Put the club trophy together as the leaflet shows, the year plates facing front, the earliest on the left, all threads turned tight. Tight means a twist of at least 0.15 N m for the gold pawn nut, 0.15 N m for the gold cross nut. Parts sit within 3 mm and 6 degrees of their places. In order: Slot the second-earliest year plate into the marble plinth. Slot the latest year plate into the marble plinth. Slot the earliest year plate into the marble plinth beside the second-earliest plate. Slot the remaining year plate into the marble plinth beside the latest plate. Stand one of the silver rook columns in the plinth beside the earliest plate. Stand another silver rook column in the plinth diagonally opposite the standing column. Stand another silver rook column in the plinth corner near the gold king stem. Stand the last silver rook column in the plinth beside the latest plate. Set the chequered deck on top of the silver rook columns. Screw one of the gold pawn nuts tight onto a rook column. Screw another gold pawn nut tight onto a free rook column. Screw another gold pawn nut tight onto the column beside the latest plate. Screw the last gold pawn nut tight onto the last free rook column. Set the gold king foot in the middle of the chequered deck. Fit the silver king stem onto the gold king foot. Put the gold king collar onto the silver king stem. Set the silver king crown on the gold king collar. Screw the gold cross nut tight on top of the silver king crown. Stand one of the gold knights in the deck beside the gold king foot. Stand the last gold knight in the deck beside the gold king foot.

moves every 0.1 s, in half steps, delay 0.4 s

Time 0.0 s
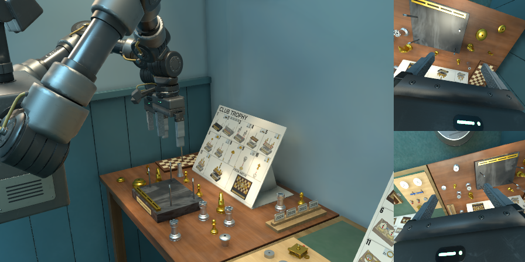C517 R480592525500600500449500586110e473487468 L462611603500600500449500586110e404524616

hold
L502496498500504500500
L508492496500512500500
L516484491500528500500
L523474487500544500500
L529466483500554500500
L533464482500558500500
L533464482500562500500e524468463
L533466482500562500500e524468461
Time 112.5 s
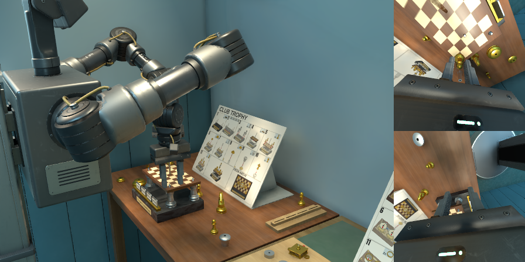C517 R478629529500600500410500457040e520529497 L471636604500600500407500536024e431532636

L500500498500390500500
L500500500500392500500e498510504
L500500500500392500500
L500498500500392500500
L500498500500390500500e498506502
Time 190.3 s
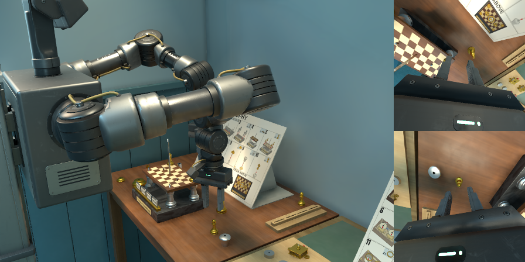C517 R508647526500600500413500549037e533548479 L506627571500600500588500452037e460533605

L527504511500436500500e511498479
L529502511500438500500e511502479
L528502509500440500500
L524504509500444500500
L520502507500456500500
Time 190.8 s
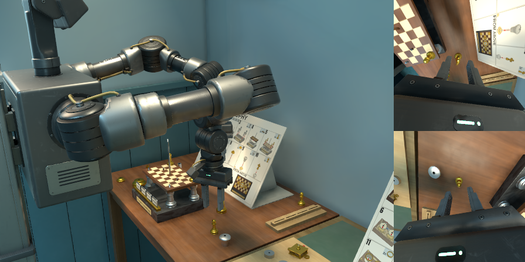C517 R509647526500600500413500549037e533548479 L514628574500600500600500508037e463538603

L512502505502472500500e504500490
L506500502502486498500
hold
L500500500500500500500
hold
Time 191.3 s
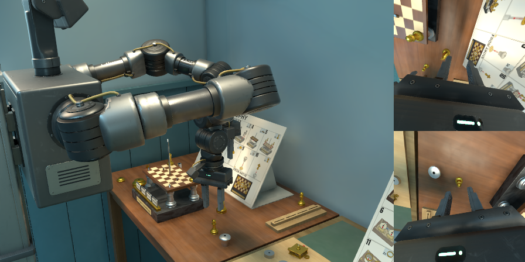C517 R509647526500600500413500549037e533548479 L521628576500600500585500553037e466541598

hold
R500516498e498506506
R498536498 L498498500
R498556500
R500566500
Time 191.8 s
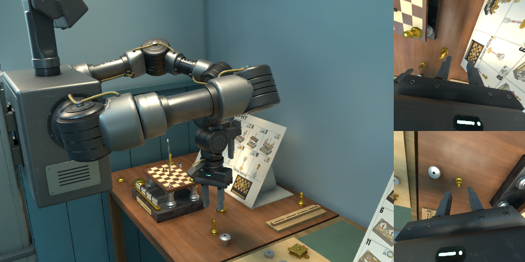C517 R508647526500600500413500549037e533548479 L521628577500600500583499556037e466540597

R502554500
R500536500
R498516500
R498504500
hold
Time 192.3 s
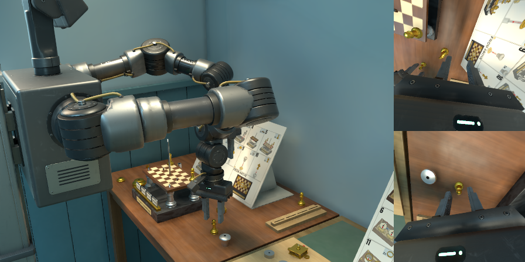C517 R508659526499600500413500549037e533555481 L521628577500600501583499556037e466540597

R500498500500500498463
R500500500
hold
hold
hold
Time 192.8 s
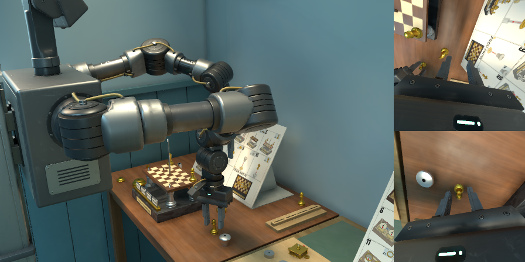C517 R508662526500600500413500549037e533559481 L521628577500600501583499556037e466540597

hold
R500498500
R500486500
R496472502500496500500
R483454513500486500500e495460512
R465440528500478500500e483446533
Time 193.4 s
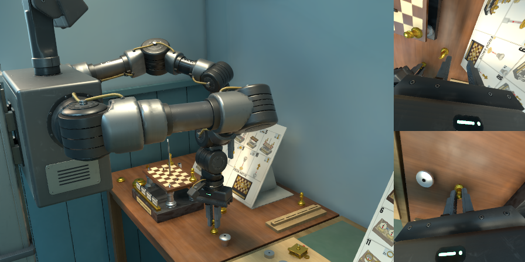C517 R508663526500600500413500549013e533559482 L521628577500600501583499556037e466540597

R448434542500478500500
R436436553500478500500
R432442555498478500500
R430440557500476500500
R430442557500476500500
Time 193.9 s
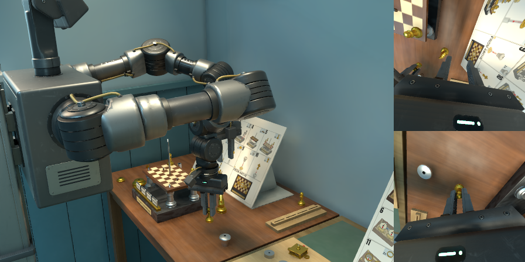C517 R504652530500600501408500539013e532552484 L521628576500600501583499556037e466540597

R430444557500476502500e447456558
R430452557500476502500e442460557
R434460555500476500500
R454482540500478500500
R473502523500480500500
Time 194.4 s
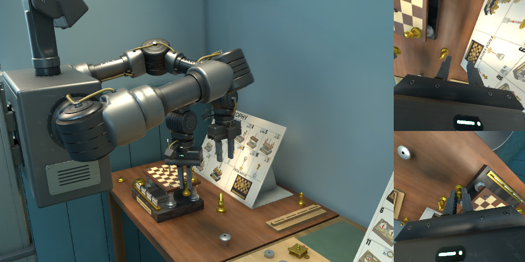C517 R486636545501600500402500519013e521540501 L521628577500600501583499556037e466540597

R490510508
R498504500502496500500
hold
hold
hold
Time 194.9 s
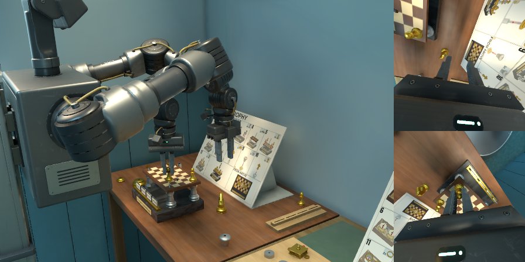C517 R473631555500600500400500499013e509534513 L521628577500600500583499556037e466540597

hold
hold
hold
R500500500
hold
hold
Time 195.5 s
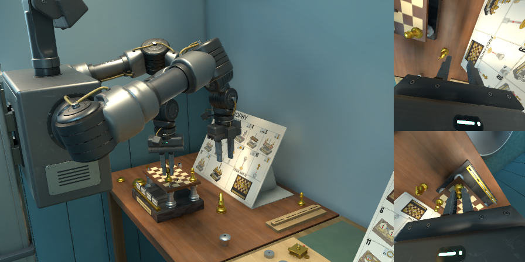C517 R473631555500600501400500498013e509535513 L521628577500600501583499556037e466540597

R500502500
R500506500
R500508502
R500508502498500500500
R500508502
R500510500
R500510500
R500508500
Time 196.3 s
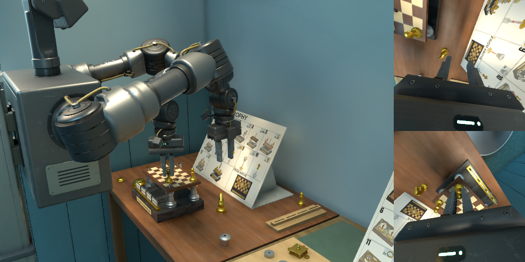C517 R473632555500600501400500498013e509536513 L521628577500600501583499556037e466540597

R500508500
R500508500
R500508500
hold
hold
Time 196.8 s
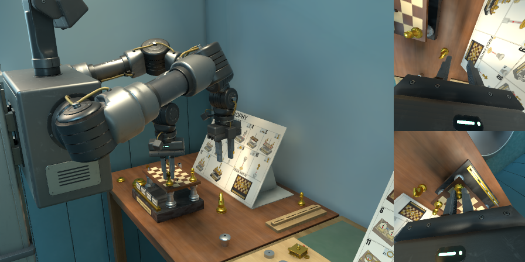C517 R473634556500600500400500498013e508538514 L521628577500600501583499556037e466540597

hold
R500500500
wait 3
R500502500500474500511
R498502500500442500500
R498502500500414500500
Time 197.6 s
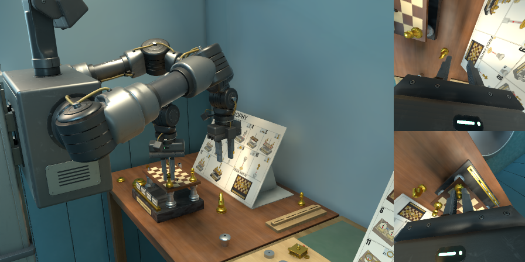C517 R474635556500600500400500498013e509538514 L521628577500600501583499556037e466540597

R500502500500396502500e490478502
R500500500500388500500
R500498500500388500500
R500498498500388500500e486476503
R500500500500388500500
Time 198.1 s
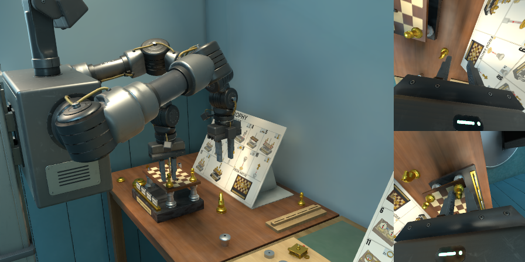C517 R473636556500600500411500455024e508537514 L521628577500600501583499556037e466540597

R500500500500386500500
R500500500500388500500
R500498500500388502500e498492498
R500498500500388502500
R500500500502390500500e504502498
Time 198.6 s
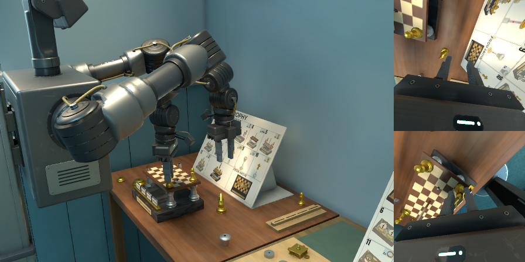C517 R473636556500600500493500400024e504531515 L521628577500600501583499556037e466540597

R500500500502388500500
R500500500500386500500e498496500
R500500500500386500500e500500500
R500500498500388500500
R500498500500386500500e504504498
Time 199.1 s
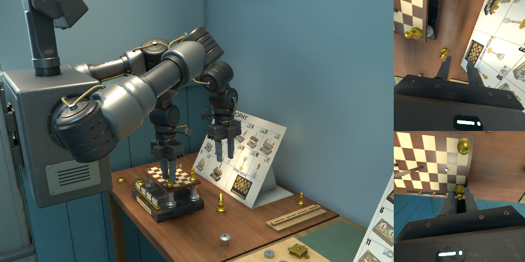C517 R473636556500600500581500441024e503528516 L521628577500600501583499556037e466540597

R500498500500386500500
R500500500500388500500e502502500
R500500500500388500500e502500500
R500500500500388500500
R500500500500388500500e504502498
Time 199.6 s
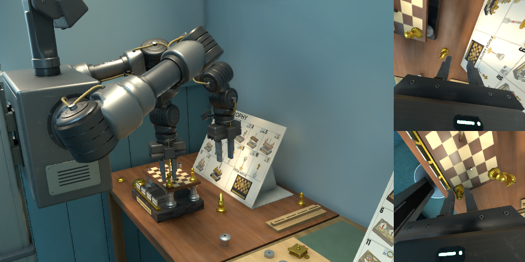C517 R473635556500600500592500539024e503528516 L521628577500600501583499556037e466540597

R500498498500392500476
R500500498500410500500e502500498
R500500500500436500500e506508498
R500500500500484500500
R500500500500532500500
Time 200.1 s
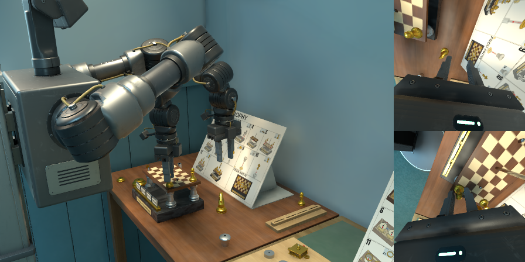C517 R474635556500600500516500599024e502528516 L521628577500600501583499556037e466540597

R500500500500572500500
R500500500500596500500
R500500500500606500500
R500500500500606500500
R500500500500606500500
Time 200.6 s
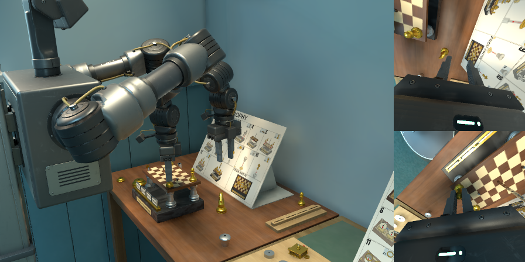C517 R474635555500600500497500600013e504530515 L521628577500600501583499556037e466540597

R500500500500606500500
R500500502500606500500
R500500502500606500500e506516500
R500500502500608500500e502504500
R500500502500608500500
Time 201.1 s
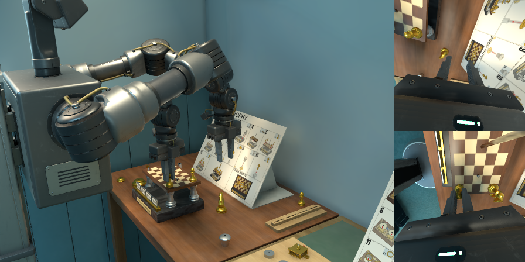C517 R474636555500600500580500560013e508536514 L521628577500600501583499556037e466540597

R500500502500606500500
R500500500500606500500
R500500500500606500500e502510500
R500500500500606500500e500500500
R500500502500606498500e496490502
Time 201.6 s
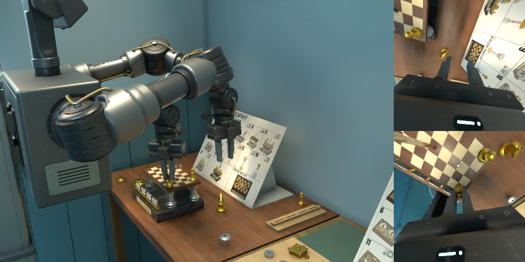C517 R474636555500600500591500459013e510541514 L521628577500600501583499556037e466540597

R500500500500606498500
R500500500500606500500e500502500
R500500500500606500500e498492500
R500500500500606500500
R500500500500606500500e500504500
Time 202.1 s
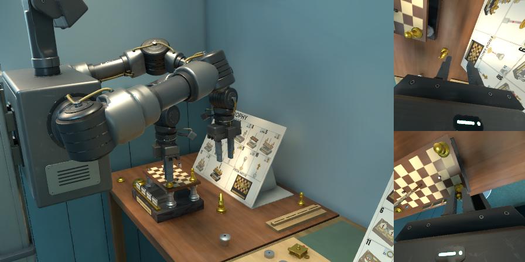C517 R474636555500600500528500404013e510542513 L521628576500600501583499556037e466540597

R500500500500608500500e498494500
R500500500500608500500
R500500500500606500500e502506500
R500500500500606500500e496494502
R500500500500606500500
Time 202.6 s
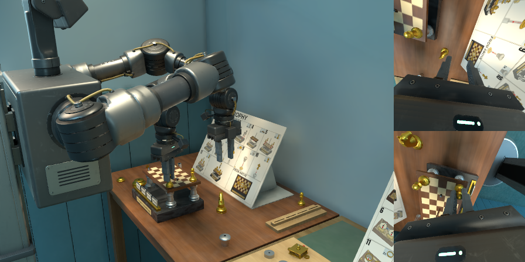C517 R474636555500600500437500422013e511543513 L521628577500600501583499556037e466540597

R500500500500598500500e502508500
R500500500500564500500
hold
hold
hold
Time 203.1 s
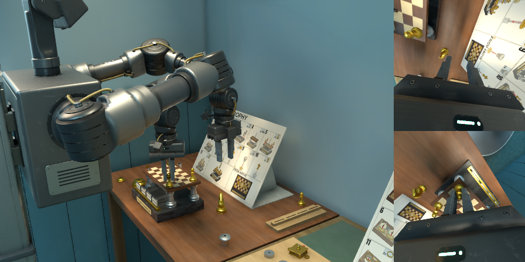C517 R474636555500600500400500508013e510542514 L521628577500600501583499556037e466540597

R500500500500474500511
R500500500500444500500
R500500500500416500500
R498500500500400500500e492478502
R500500500500392500500
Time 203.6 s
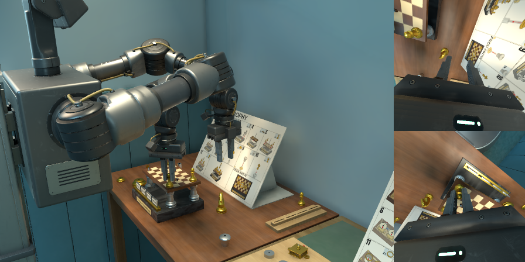C517 R474636555500600500403500525013e511543513 L521628577500600501583499556037e466540597

R500498500500390500500
R500498500500390500500e488474503
R500500500500390500500
R500500500500390500500
R500500500500390500500e488476503
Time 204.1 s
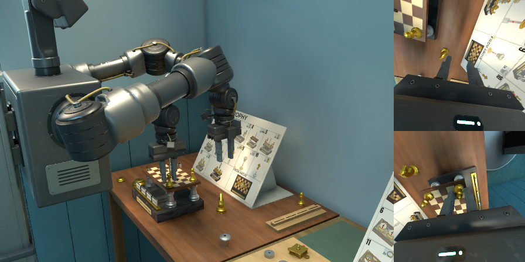C517 R474636555500600500416500446024e509539514 L521628577500600501583499556037e466540597

R500500500500388500500
R500498498500388500500
R498498500500390500500e484474503
R500500500500390500500
R500500500500390500500e496492500
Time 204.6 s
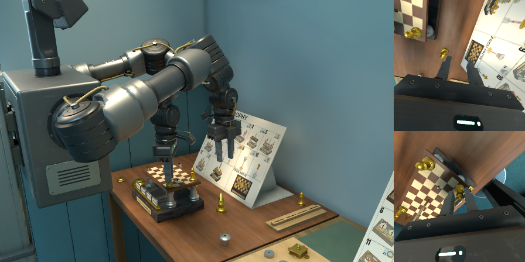C517 R474636556500600500500500400024e506533515 L521628577500600501583499556037e466540597

R500498500500392502500
R500500500500390502500e504502498
R500500500500390500500e502504500
R500500500502390500500
R498498500502390500500e500500500
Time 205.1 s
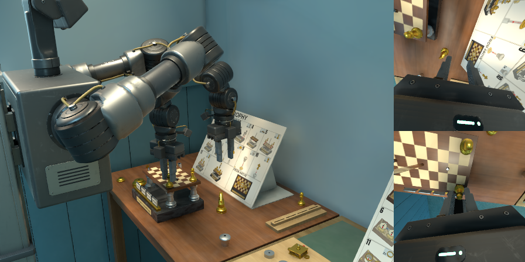C517 R473636555500600500584500446024e503528516 L521628577500600501583499556037e466540597

R500498500500390500500
R500500500500390500500e502502500
R500500500500390500500e502504500
R500500500500390500500
R500500500500390500500e502502500
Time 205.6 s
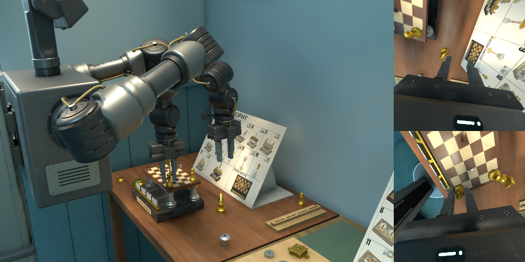C517 R473635555500600500591500542024e503528515 L521628577500600501583499556037e466540597

R500500498500396500476
R500500500500414500500
R500500500500438500500
R500498500500486500500
R500498500500532500500
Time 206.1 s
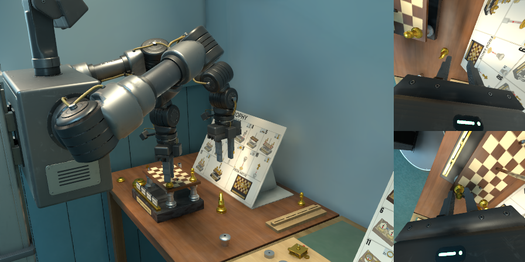C517 R474636556500600500515500599024e503528516 L521628577500600501583499556037e466540597

R500498500500570500500
R500498500500594500500
R500498500500606500500
R500500500500606500500
R500500500500606500500
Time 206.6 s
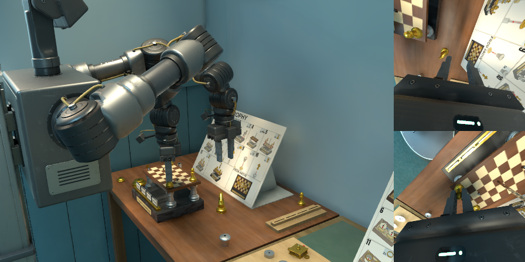C517 R474636555500600500497500600013e502527516 L521628577500600500583499556037e466540597

R500500500500608500500
R500500502500606500500
R500500502500606500500e508516498
R500500502500606500500
R500500502500606500500 L500500500
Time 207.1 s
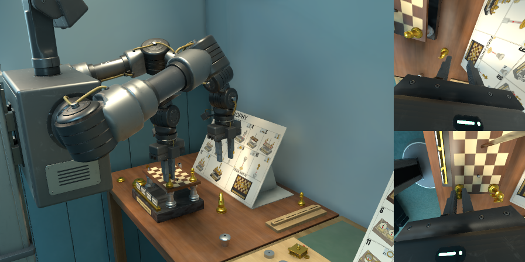C517 R474636555500600500580500561013e507534515 L521628577500600501583499556037e466540597

R500500500500608500500
R500500500500606500500
R500500500500606500500
R500500502500606500500e496496502
R500500502500606500500
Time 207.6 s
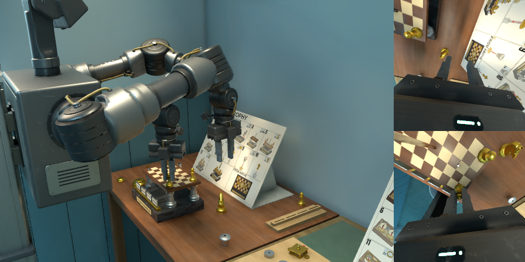C517 R474636555500600500595500469013e509539514 L521628577500600501583499556037e466540597

R500500500500608498500e498502502
R500500500500608500500e496496502
R500500500500606500500e498490500
R500500500500606500500
R500500500500606500500e496496502
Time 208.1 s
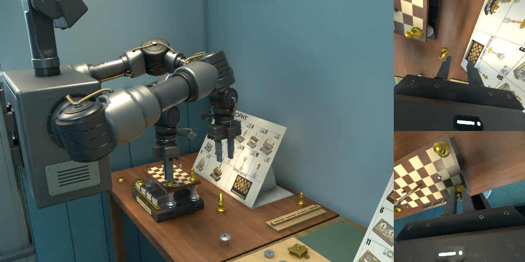C517 R474636555500600500528500404013e510542513 L521628576500600501583499556037e466540597

R500500500500608500500
R500500500500606500500e502508500
R500500500500604500500e496496502
R500500500500606500500e496494502
R500500500500608500500
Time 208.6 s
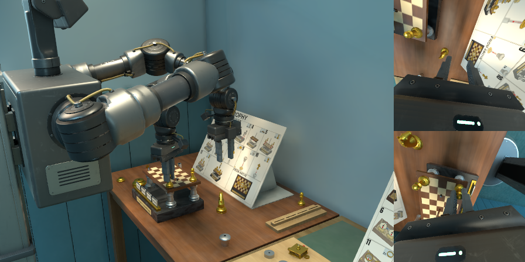C517 R474636555500600500429500430013e510542514 L521628577500600501583499556037e466540597

R500500500500602500500
R500500500500562500500
R500500500500524500500
hold
hold
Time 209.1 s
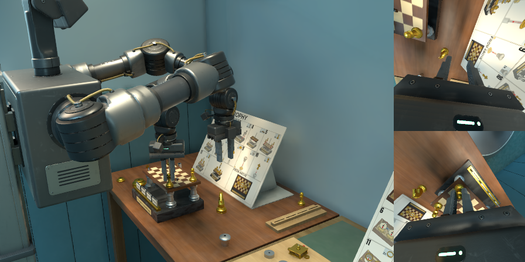C517 R474636555500600500400500508013e511543514 L521628577500600501583499556037e466540597

R500500500500472500511e498488500
R500500500500444500500
R500500500500416500500
R500500500500400500500
R500500500500392500500e490476502
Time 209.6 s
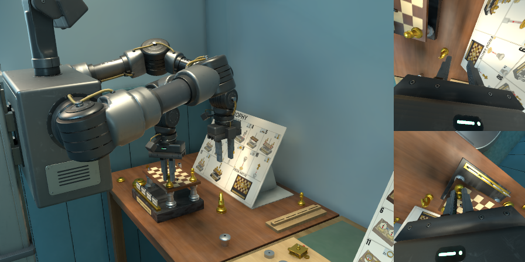C517 R474636555500600500403500525013e511545513 L521628577500600501583499556037e466540597

R500500500500392500500
R498498500500390500500
R500498500500390500500e488474503
R500500500500388500500
R500500500500390500500
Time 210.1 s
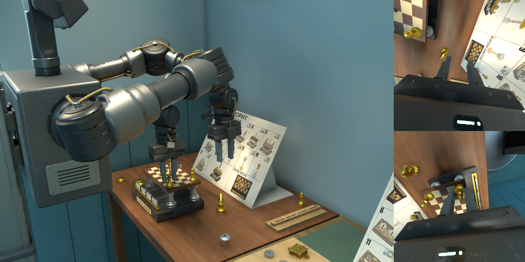C517 R474636555500600500416500445024e510540514 L521628577500600501583499556037e466540597

R498500500500390500500
R500498500500392500500e484474505
R500500498500390500500
R500498500500390500500
R500500500500392500500
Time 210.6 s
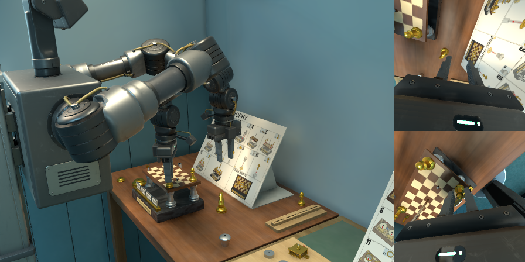C517 R474636556500600500501500400024e507534515 L521628577500600501583499556037e466540597

R500500500500390500500e498496500
R500500500500388500500
R500500500500390500500e504502498
R500500500500392500500
R498500500500390500500e504502498
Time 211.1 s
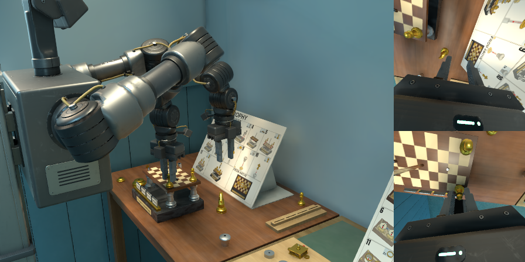C517 R474636556500600500584500446024e503529516 L521628577500600501583499556037e466540597

R500498500500388500500e504502498
R500500500500392500500
R500500500500390500500e500500500
R498500500500390500500
R500500500500390500500e504502498
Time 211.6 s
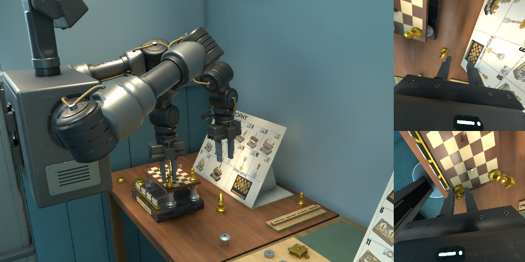C517 R474636556500600500586500551024e503529516 L521628577500600501583499556037e466540597

R500500500500394500476e504502498
R500500500500412500500
R500498500500440500500
R500498498500486500500
R500498500500532500500
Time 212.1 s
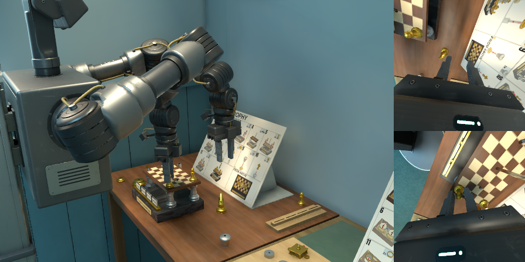C517 R474636556500600500515500599024e503528516 L521628577500600501583499556037e466540597

R500498500500572500500
R500498500500594500500
R500498500500604500500
R500500500500608500500
R500500500500606500500
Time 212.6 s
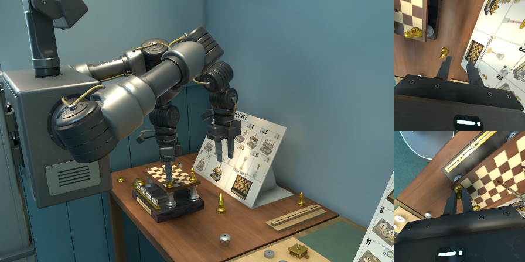C517 R474636555500600500497500600013e503528516 L521628577500600500583499556037e466540597

R500500500500606500500
R500500500500608500500
R500500500500606500500e510518498
R500500502500606500500
R500500502500606500500
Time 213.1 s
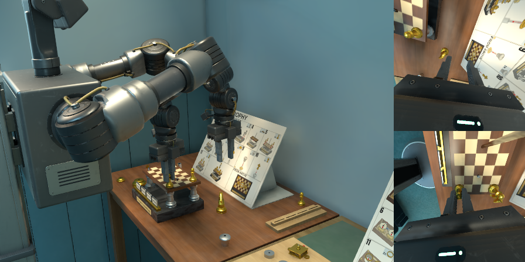C517 R474636555500600500580500561013e507535515 L521628577500600501583499556037e466540597

R500500502500606500500
R500500502502606500500
R500500502502606500500e502502498
R500500500500608500500e500490498
R500500500500608500500
